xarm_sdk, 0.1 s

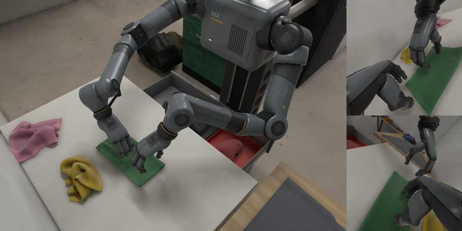R 636 -38 186, -1 1 -100, 6 100 1, 54, tips 17 10 124, 27 80 125, 6 81 125, -16 80 121. L 616 98 225, 1 0 -100, -96 29 -1, 50, tips 17 -14 123, 27 -80 125, 6 -80 124, -16 -80 121. Base. Camera 872 490 953, -46 -49 -74, -73 69 0
right.set_servo_cartesian([635.6, -38.2, 185.6, 179.4, -0.4, 176.4])
right.set_gripper_position(476)
right.move_thumb(16.7, 10.2, 123.8)
right.move_index(26.6, 80.2, 124.8)
right.move_middle(5.6, 80.7, 125.1)
right.move_ring(-15.6, 80.3, 121.2)
left.set_servo_cartesian([616.1, 98.2, 224.6, -179.6, 0.0, -106.8])
left.set_gripper_position(441)
left.move_thumb(16.5, -13.8, 123.4)
left.move_index(26.6, -79.8, 124.5)
left.move_middle(5.6, -80.4, 124.4)
left.move_ring(-15.6, -80.5, 120.9)
base.move(0.0, 0.0, 0.0)

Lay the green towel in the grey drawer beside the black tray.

right.set_servo_cartesian([635.8, -21.2, 171.4, 179.4, -0.4, 182.4])
right.set_gripper_position(438)
right.move_thumb(16.7, 14.2, 123.8)
right.move_index(26.9, 79.4, 124.8)
right.move_middle(5.6, 79.9, 125.0)
right.move_ring(-15.9, 79.6, 121.2)
left.set_servo_cartesian([616.1, 98.4, 224.4, -179.6, -0.1, -106.8])
left.set_gripper_position(444)
left.move_thumb(16.6, -13.5, 123.4)
left.move_index(26.2, -80.1, 124.5)
left.move_middle(5.6, -80.5, 124.4)
left.move_ring(-15.3, -80.7, 120.9)
